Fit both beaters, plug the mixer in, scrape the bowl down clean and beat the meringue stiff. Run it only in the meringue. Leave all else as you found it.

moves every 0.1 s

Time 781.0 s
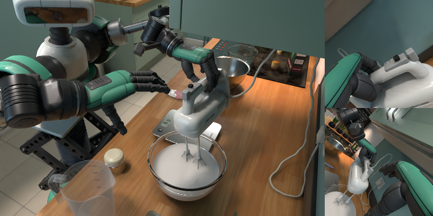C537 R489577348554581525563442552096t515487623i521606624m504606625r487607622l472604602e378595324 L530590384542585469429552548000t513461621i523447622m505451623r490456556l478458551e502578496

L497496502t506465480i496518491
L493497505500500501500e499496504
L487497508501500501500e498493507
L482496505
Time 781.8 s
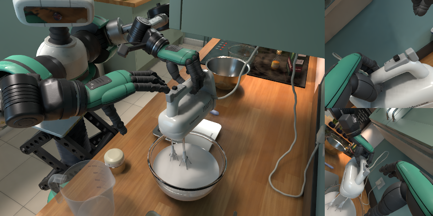C537 R489577348554581525563442552096t515487623i521606624m504606625r487607622l472604602e378595324 L519590382541586470429551549000t513461621i523447622m505451623r490456556l478458551e501575492

L489496478
L497496480
L503496484
L510497491e498499494
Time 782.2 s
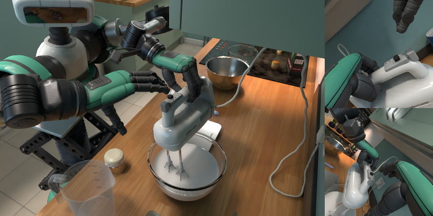C537 R489577348554581525563442552096t515487623i521606624m504606625r487607622l472604602e378595324 L518590373541586471429550549000t513461621i523447622m505451623r490456556l478458551e499575483

L516497498
L519496506
L519495513
L517496520
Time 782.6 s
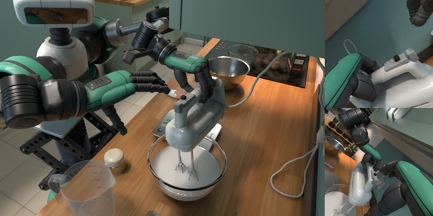C537 R489577348554580525563442552096t515487623i521606624m504606625r487607622l472604602e379595324 L526590374541586470429551549000t513461621i523447622m505451623r490456556l478458551e500576485

L513496524
L507497525e503499524
L500496523
L493496519
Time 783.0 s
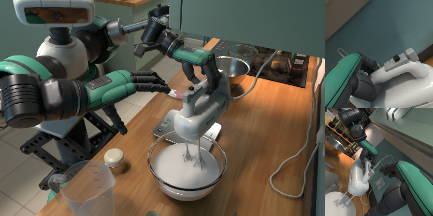C537 R489577348554581525563442552096t515487623i521606624m504606625r487607622l472604602e378595324 L530590384541586470429551549000t513461621i523447622m505451623r490456556l478458551e501577495

L486497513
L481496504
L478496496
L477496488
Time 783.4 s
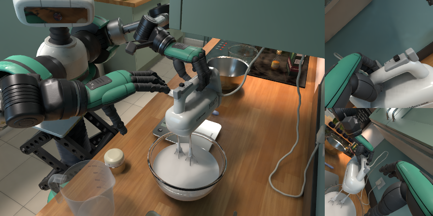C537 R489577348554581525563442552096t515487623i521606624m504606625r487607622l472604602e378595324 L523590386541586470429551549000t513461621i523447622m505451623r490456556l478458551e501577496

L479496482
L484496478t507465480e495493478
L489497477
L497496480
